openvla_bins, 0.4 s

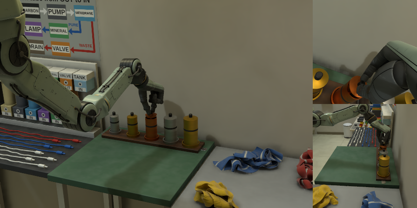R -24 25 2028, 6 92 38, 63 -33 70, 0, tips 19 44 148, 21 72 150, 9 54 76, -14 52 67. Base. Camera 895, -4 -93 -36

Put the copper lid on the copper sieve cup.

128 130 128 128 128 128 0 128 128 128 128 128 128 128 128 128 128 128 128 128 128 128
